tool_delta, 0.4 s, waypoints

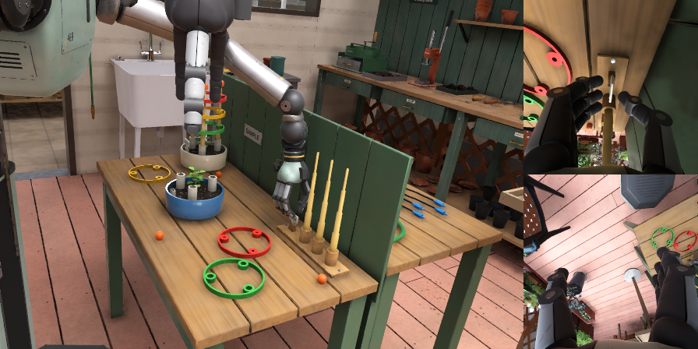R -68 126 524, 0 100 0, -10 0 100, 126, tips 0 -75 145, 23 74 147, 0 74 147, -23 74 147. L 149 564 1137, 11 98 -18, 86 0 50, 22, tips 0 20 144, 23 -20 146, 0 -20 146, -23 -20 146. Base. Camera 1363, 4 38 93, 100 -10 0

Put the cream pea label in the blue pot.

R501500500 L502500512500500500489t500495499i500504500m500504500r500504500 B500500500
